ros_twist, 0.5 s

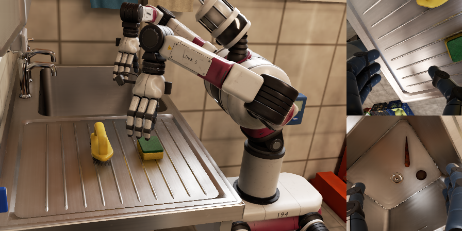R 551 -233 1008, 2 5 -100, 56 83 5, 126, tips 0 -76 145, 23 74 147, 0 74 147, -23 74 146. L 607 329 1046, 12 19 -98, -52 -83 -22, 79, tips 0 50 145, 23 -47 147, 0 -47 147, -23 -47 146. Camera 832 1252 1512, -28 -87 -41, -96 27 8

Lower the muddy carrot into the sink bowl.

finished: true
